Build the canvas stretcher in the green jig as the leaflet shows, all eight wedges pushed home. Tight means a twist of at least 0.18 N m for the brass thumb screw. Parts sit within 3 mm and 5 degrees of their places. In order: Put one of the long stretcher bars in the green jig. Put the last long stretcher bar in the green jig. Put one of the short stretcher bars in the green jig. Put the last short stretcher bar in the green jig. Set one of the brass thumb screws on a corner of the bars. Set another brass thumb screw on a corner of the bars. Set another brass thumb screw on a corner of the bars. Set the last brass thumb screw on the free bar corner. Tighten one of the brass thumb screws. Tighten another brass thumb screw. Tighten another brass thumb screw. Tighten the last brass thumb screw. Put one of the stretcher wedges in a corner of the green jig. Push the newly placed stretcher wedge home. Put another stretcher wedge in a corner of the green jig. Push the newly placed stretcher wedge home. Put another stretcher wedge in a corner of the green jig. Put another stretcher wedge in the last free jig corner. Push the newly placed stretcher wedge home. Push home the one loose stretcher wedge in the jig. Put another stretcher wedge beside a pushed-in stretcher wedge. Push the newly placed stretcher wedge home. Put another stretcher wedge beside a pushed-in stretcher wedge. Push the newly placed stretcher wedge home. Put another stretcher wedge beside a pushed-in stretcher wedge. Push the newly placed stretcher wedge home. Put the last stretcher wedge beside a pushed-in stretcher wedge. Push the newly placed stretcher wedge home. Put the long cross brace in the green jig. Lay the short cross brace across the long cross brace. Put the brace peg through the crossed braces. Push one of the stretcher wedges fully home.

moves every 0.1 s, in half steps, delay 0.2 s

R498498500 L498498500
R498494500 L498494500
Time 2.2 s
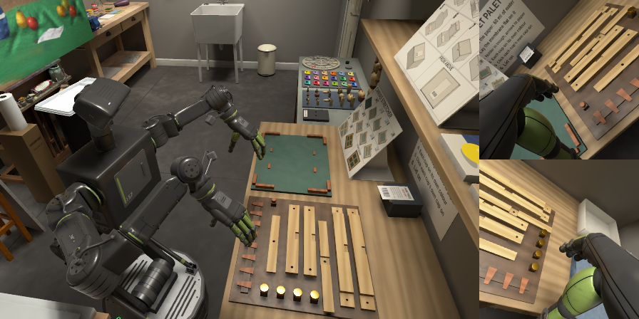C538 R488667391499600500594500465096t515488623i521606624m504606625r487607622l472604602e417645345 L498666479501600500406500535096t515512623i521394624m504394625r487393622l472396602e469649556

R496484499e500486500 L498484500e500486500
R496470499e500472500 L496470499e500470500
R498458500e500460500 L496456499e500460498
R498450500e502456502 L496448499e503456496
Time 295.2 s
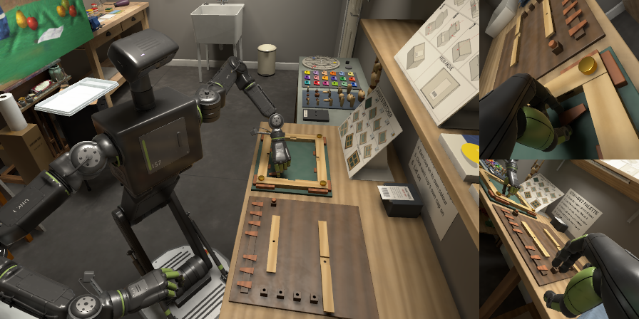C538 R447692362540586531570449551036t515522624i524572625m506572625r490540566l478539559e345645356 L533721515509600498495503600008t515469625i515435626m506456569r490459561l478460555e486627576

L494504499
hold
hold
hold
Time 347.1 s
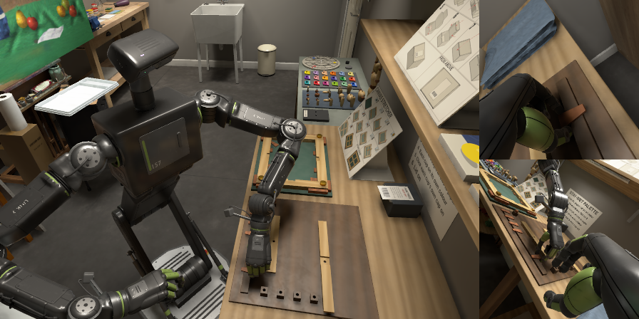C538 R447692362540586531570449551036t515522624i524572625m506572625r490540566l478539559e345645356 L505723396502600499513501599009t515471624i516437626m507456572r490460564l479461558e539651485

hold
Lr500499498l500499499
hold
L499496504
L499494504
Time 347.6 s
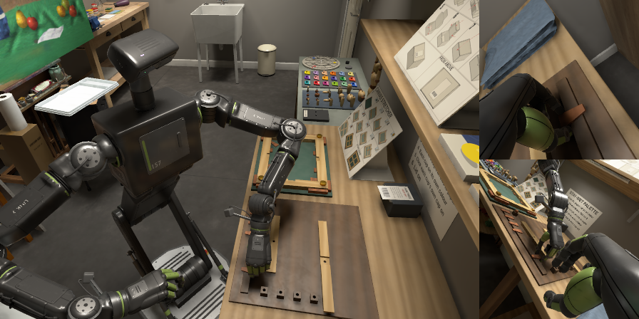C538 R447692362540586531570449551036t515522624i524572625m506572625r490540566l478539559e345645356 L505723396502600499513501599009t515470625i516437626m507456569r490459561l479460555e539651485

L500490502
L500486502
L500486502
hold
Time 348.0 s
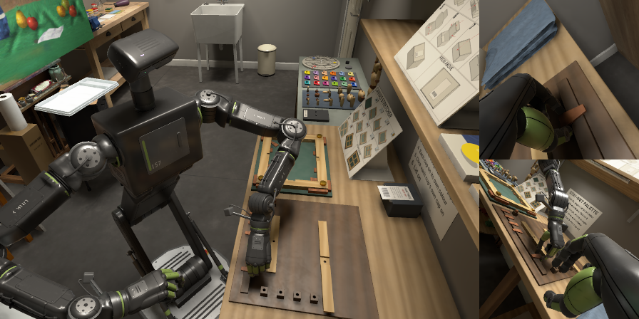C538 R447692362540586531570449551036t515522624i524572625m506572625r490540566l478539559e345645356 L504721396501600499513501599009t515470625i516437626m507456569r490459560l479460555e539650485

hold
hold
L520484500500494500500
L539468497500488500500
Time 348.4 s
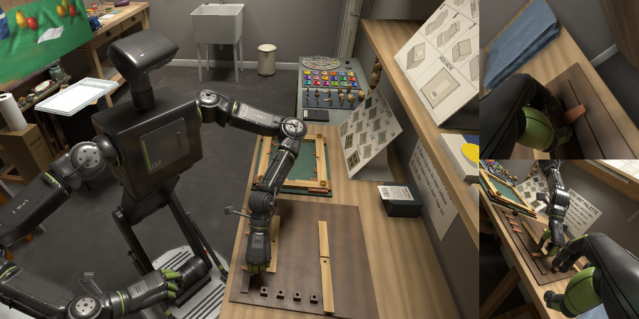C538 R447692362540586531570449551036t515522624i524572625m506572625r490540566l478539559e345645356 L504720396501600499513501599009t515470625i516437626m507456569r490459560l479460555e539650485

L557458501500480500500
L567456511500470500500e511472529
L569466544500460502500e511478557
L566480582500454502500
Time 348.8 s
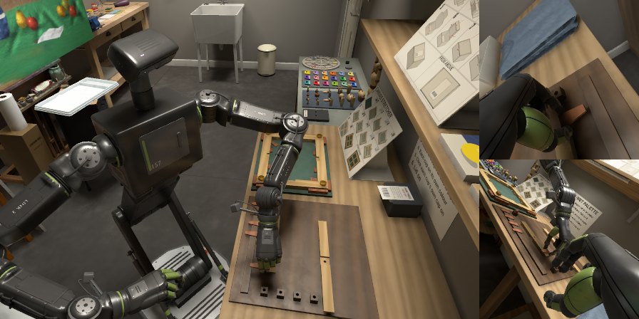C538 R447692362540586531570449551036t515522624i524572625m506572625r490540566l478539559e345645356 L516713396501600499498501600009t515470625i516437626m507456569r490459560l479460555e541645489

L559492605500450502500
L556496611502446500500
L554500610502444500500
L554500608502442502500e483490588
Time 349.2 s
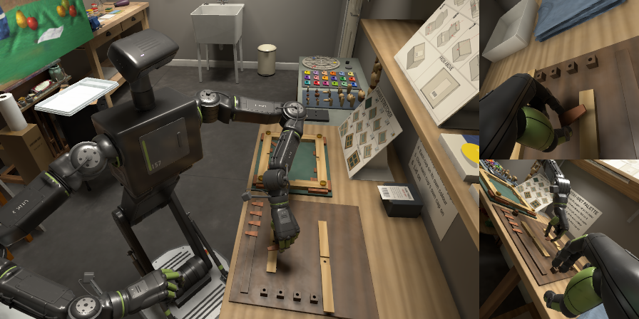C538 R447692362540586531570449551036t515522624i524572625m506572625r490540566l478539559e345645356 L529710416500600500461501592009t515470625i516437626m507456569r490459560l479460555e542644510

L552500608502440502500e480484580
L552498608502438500500e477484575
L550500608504438503500e476482569
L549498607504440503500
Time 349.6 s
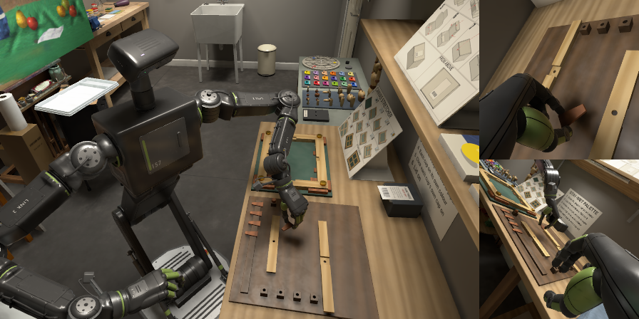C538 R447692362540586531570449551036t515522624i524572625m506572625r490540566l478539559e345645356 L541710440499600500425500566009t515470625i516437626m507456569r490459560l479460555e537641529

L543500606504440501500
L541498604502438500500
L539498603502438502500
L539498605504438503500
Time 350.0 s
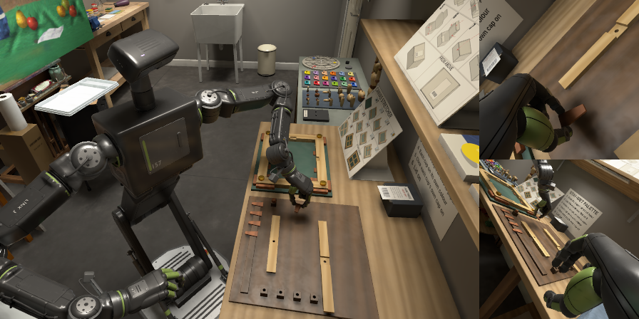C538 R447692362540586531570449551036t515522624i524572625m506572625r490540566l478539559e345645356 L551710463498600500403498526009t515470625i516437626m507456569r490459560l479460555e531637542

L536500607504440501500
L532498608504440501500
L530498610504440503500
L530498610504438503500
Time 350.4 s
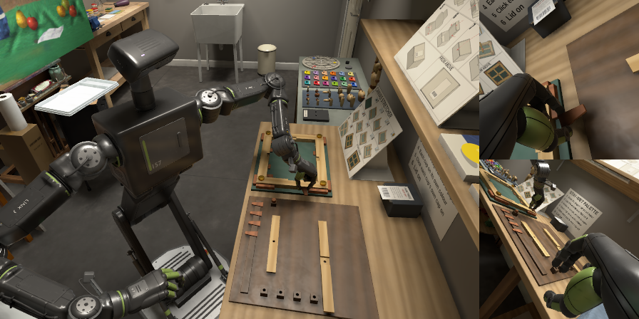C538 R447692362540586531570449551036t515522624i524572625m506572625r490540566l478539559e345645356 L559710486496600500402496480009t515470625i516437626m507456569r490459560l479460555e525633551

L527498611506438501500
L525498613506440501500
L522500616506440503500
L522500620504440503500
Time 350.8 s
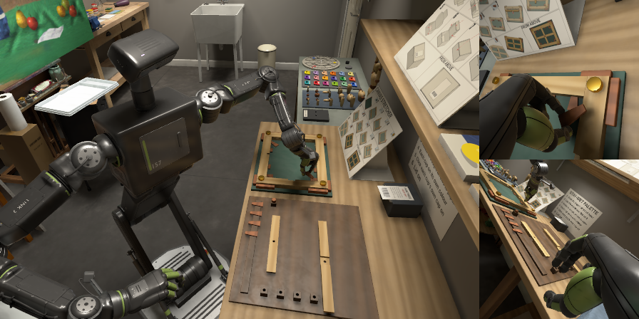C538 R447692362540586531570449551036t515522624i524572625m506572625r490540566l478539559e345645356 L564710510494600501422496438009t515470625i516437626m507456569r490459560l479460555e519629558

L520498620504440501500
L518496620506442501500e482498517
L517498621506444503500
L518498620504448501500
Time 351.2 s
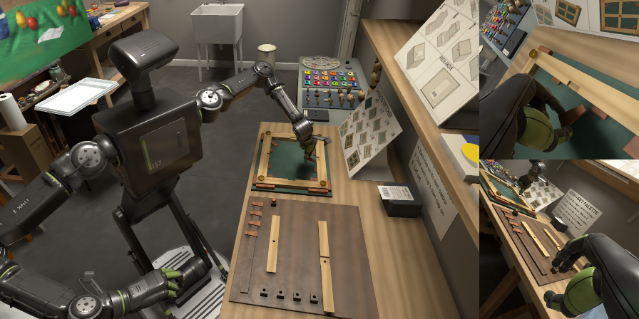C538 R447692362540586531570449551036t515522624i524572625m506572625r490540566l478539559e345645356 L569710537492600500457497410009t515470625i516437626m507456569r490459560l479460555e514626562

L516498617506452501500
L516500609506456501500
L513514590504464501500
L509528569502472500500
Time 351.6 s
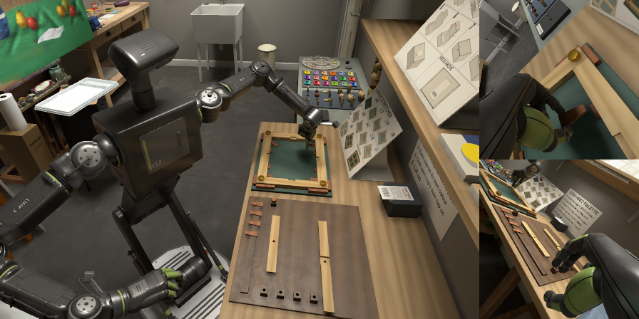C538 R447692362540586531570449551036t515522624i524572625m506572625r490540566l478539559e345645356 L572710562491600500493499400009t515470625i516437626m507456569r490459560l479460555e513626563

L505536540502484500500
L501538515
L500528502
L498516500
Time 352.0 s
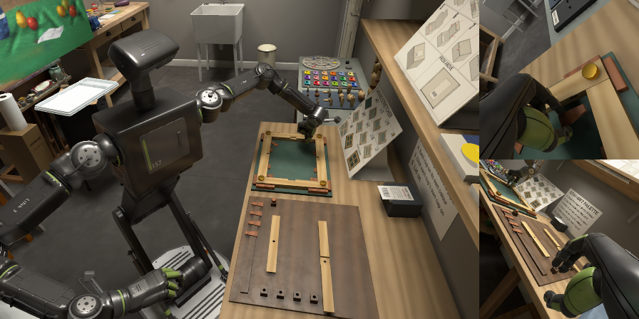C538 R447692362540586531570449551036t515522624i524572625m506572625r490540566l478539559e345645356 L574718572490599499506500400009t515470625i516437626m507456569r490459560l479460555e517628559

hold
hold
hold
hold
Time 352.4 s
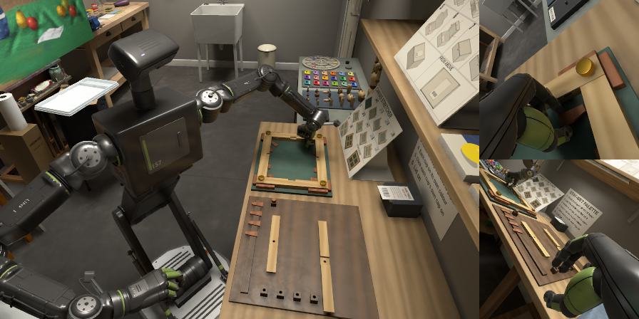C538 R447692362540586531570449551036t515522624i524572625m506572625r490540566l478539559e345645356 L574720572490600499506500400009t515470625i516437626m507456569r490459560l479460555e518629558

hold
L499496496
hold
L496498497
hold
L498498500
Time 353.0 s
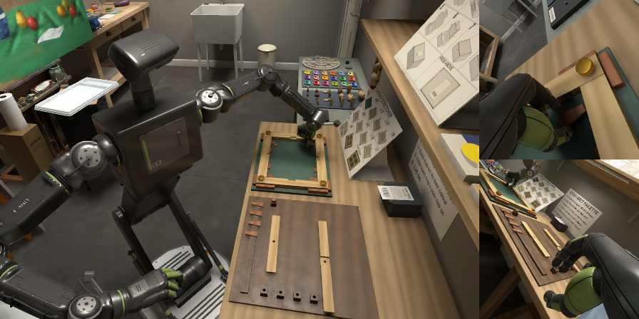C538 R447692362540586531570449551036t515522624i524572625m506572625r490540566l478539559e345645356 L574720571490600499506500400009t515470625i516437626m507456569r490459560l479460555e518629558

hold
L502502502
L503506505
L503506505
L502502502
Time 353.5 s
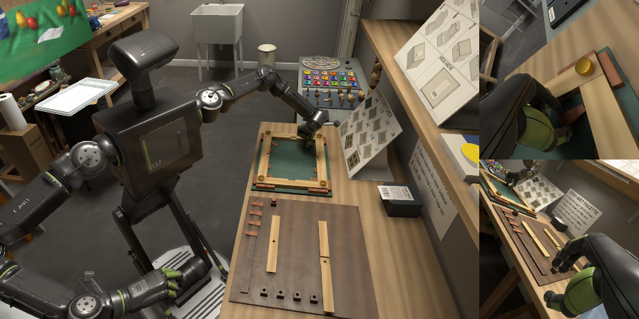C538 R447692362540586531570449551036t515522624i524572625m506572625r490540566l478539559e345645356 L574721572490600499506500400009t515470625i516437626m507456569r490459560l479460555e519630558

hold
L500500500500500498500
hold
hold
hold
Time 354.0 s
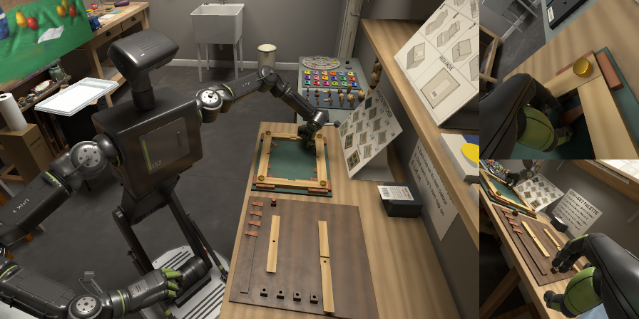C538 R447692362540586531570449551036t515522624i524572625m506572625r490540566l478539559e345645356 L574722572491600500506500400009t515471625i516437626m507456569r490459560l479460555e519630557

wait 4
L498500498
hold
hold
L502500498
L504500499
L507500497
L509500498
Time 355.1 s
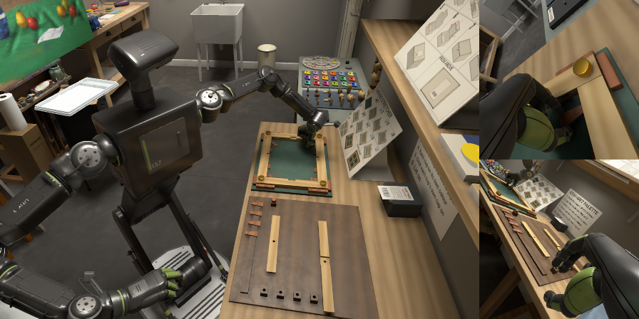C538 R447692362540586531570449551036t515522624i524572625m506572625r490540566l478539559e345645356 L575722572491600500506500400009t515471625i516437626m507456569r490459560l479460555e519630557

L509500498
L509500498
L511500496
L511500496
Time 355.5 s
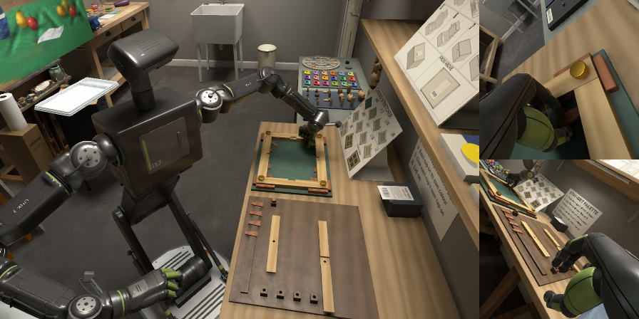C538 R447692362540586531570449551036t515522624i524572625m506572625r490540566l478539559e345645356 L576722572491600500506500400009t515471625i516437626m507456569r490459560l479460555e520631556

L505500497500500500500
hold
L500500498
hold
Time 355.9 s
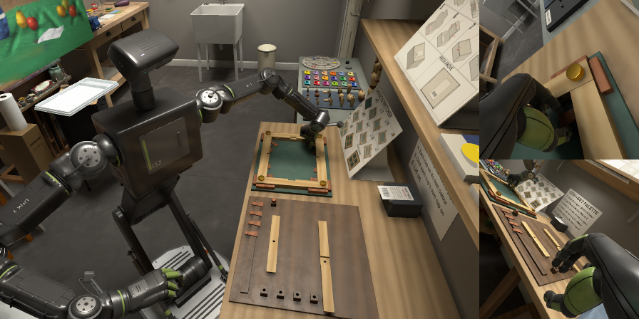C538 R447692362540586531570449551036t515522624i524572625m506572625r490540566l478539559e345645356 L578722572491600500506500400009t515471625i516437626m507456569r490459560l479460555e521631555

Lt501496499i500504499
Lt500499500i500501500
Lt500501500i500499500
L499500496t500503500i500497500
Lt500505500i500495500
L493500497t500507499i500492499m500500502r500500502l500500502
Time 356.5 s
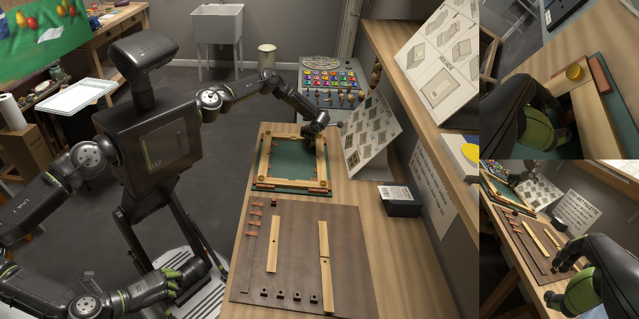C538 R447692362540586531570449551036t515522624i524572625m506572625r490540566l478539559e345645356 L578722571491600500506500400011t515472625i515436626m507456569r490459560l479460555e521631555

L487500495500500498500t500507499i500492499r500501503l500501503
L479502492500500490500r500501504
L474502485499500484500i499496500m499500504l500501502
L478502475t500498500i499500500r500500502
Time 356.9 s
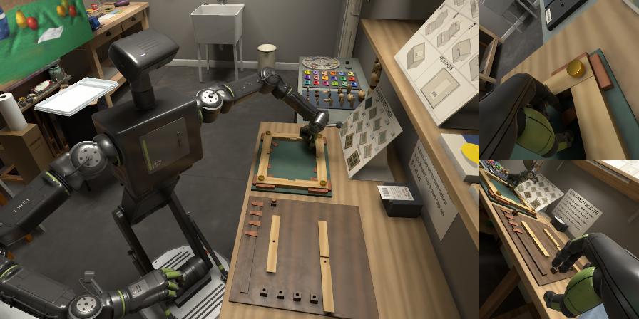C538 R447692362540586531570449551036t515522624i524572625m506572625r490540566l478539559e345645356 L576722570494600500506500400021t516478624i516428625m507456571r491460563l478461558e519630557

L487502471499500496500t500494500i500505500m500500501r499500499l501500499
L496502479m500500497r499499498l501499498
Lr500500497
Lm500500497r500499498l500499498
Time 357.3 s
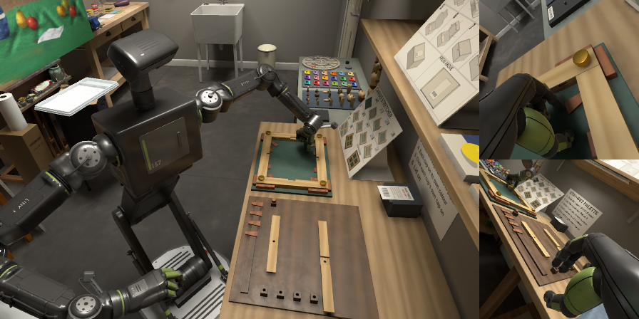C538 R447692362540586531570449551036t515522624i524572625m506572625r490540566l478539559e345645356 L573722566500600500506500400018t515474624i515426625m506456572r490460564l479461558e517628559

Lm500500498r500499498l500500498
Lm500500498
L503504496498500502500
L507506497
L509506496t500499500i501506499
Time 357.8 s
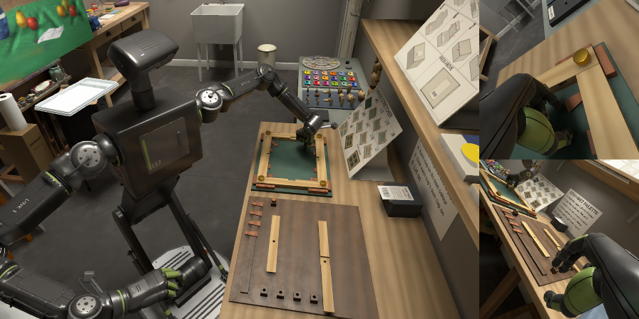C538 R447692362540586531570449551036t515522624i524572625m506572625r490540566l478539559e345645356 L573722566499600500506500400017t515473624i515427625m506456569r490459561l479460555e518629559

L509506496
L510504500
L511504504
L513504509
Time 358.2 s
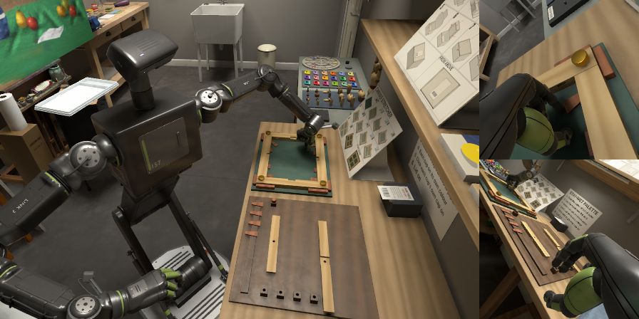C538 R447692362540586531570449551036t515522624i524572625m506572625r490540566l478539559e345645356 L574722566499600500507500400015t514473624i515430625m506456568r490459561l479460555e518629558

L513502509498500500500
L513502507
L512502502t502498500
L508502500t501503500i500498501m500500503r500500502l500500502
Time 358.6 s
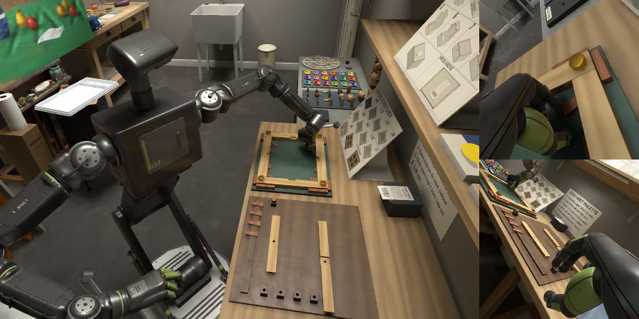C538 R447692362540586531570449551036t515522624i524572625m506572625r490540566l478539559e345645356 L576722568499600499507499400014t515473624i515432624m506457568r490459561l479460555e519630557

Lt501504501
L504502499t501505501i500497502r500500502
Lt500502500m500500502r500500502l500500502
Lt500501500i500497501m500500502r500500502
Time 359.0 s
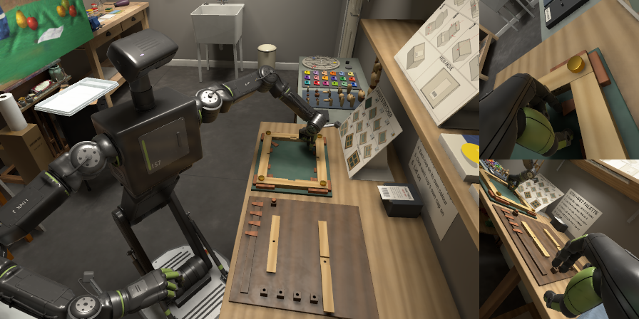C538 R447692362540586531570449551036t515522624i524572625m506572625r490540566l478539559e345645356 L577722568499600499507499400017t515476624i515432625m506457571r490459563l478460557e519630557

Lt500499500m500500502
Lm500500502r500501501l501500501
L498500500i501497501r500501501
L492498498i501496501m500499502
L489498502m500499501l500501501
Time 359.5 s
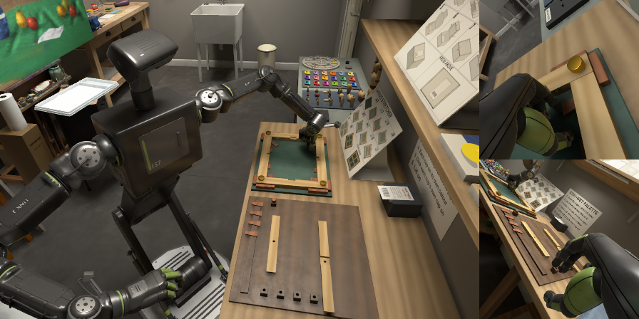C538 R447692362540586531570449551036t515522624i524572625m506572625r490540566l478539559e345645356 L577722568499600499507499400017t515476624i515430626m506457573r490459565l479460559e519630558

L487500504
L491504502
L496508499i499499500
L502508498
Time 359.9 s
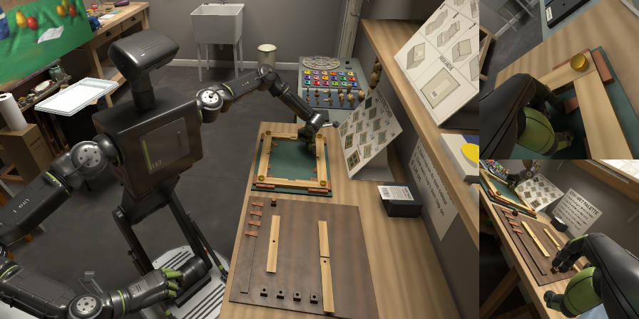C538 R447692362540586531570449551036t515522624i524572625m506572625r490540566l478539559e345645356 L575722568499600499506499400018t515476624i516430626m506456574r490460566l478461560e518629559

L507508497i498498500
L507508497
L507506497
L506506499
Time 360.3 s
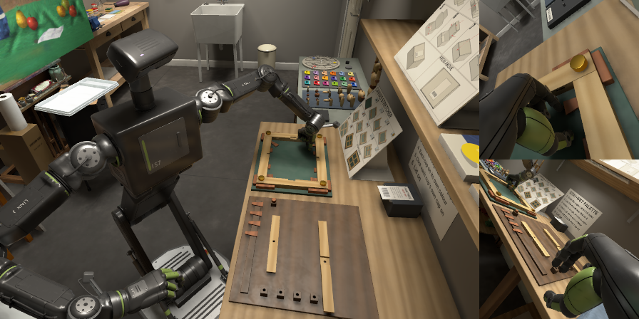C538 R447692362540586531570449551036t515522624i524572625m506572625r490540566l478539559e345645356 L576722568499600500507500400018t515476624i514430625m506456574r490460566l478461560e519629558

L506506501i500499500
L506506503
L506504503
L508504502t501500500
